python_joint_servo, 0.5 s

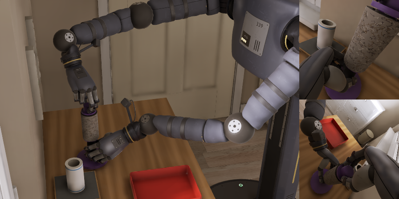R joints 81 16 -75 36 111 -84 -82, 660 -119 224, 1 0 -100, -14 99 0, 24, tips 16 28 124, 24 66 125, 7 67 126, -10 43 56, -22 42 51. L joints 41 -1 -68 57 -24 -39 142, 662 -120 54, 45 -69 -56, -84 -54 -1, 22, tips 16 -28 124, 22 -63 125, 4 -67 125, -12 -63 121, -27 -62 109. Torso joints 707. Base. Camera 1058 1142 1067, -37 -76 -53, -90 44 0
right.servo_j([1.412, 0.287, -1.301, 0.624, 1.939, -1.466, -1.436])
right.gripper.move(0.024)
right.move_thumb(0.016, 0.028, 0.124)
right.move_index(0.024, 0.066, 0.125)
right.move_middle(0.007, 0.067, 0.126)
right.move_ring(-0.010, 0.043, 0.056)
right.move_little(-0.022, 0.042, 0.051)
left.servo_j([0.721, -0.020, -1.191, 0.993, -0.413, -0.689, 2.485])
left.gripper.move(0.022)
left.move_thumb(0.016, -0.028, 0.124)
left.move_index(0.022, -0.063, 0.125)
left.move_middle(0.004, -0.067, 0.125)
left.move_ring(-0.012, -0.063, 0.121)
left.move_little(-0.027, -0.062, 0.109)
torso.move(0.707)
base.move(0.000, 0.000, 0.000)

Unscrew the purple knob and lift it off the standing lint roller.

right.servo_j([1.394, 0.346, -1.294, 0.730, 1.925, -1.389, -1.298])
right.gripper.move(0.027)
right.move_thumb(0.016, 0.026, 0.124)
right.move_index(0.025, 0.068, 0.125)
right.move_middle(0.007, 0.069, 0.126)
left.servo_j([0.719, -0.028, -1.191, 0.967, -0.422, -0.673, 2.498])
left.gripper.move(0.006)
left.move_thumb(0.014, -0.066, 0.107)
left.move_index(0.020, -0.044, 0.118)
left.move_middle(0.004, -0.054, 0.121)
left.move_ring(-0.011, -0.059, 0.120)
left.move_little(-0.028, -0.061, 0.109)
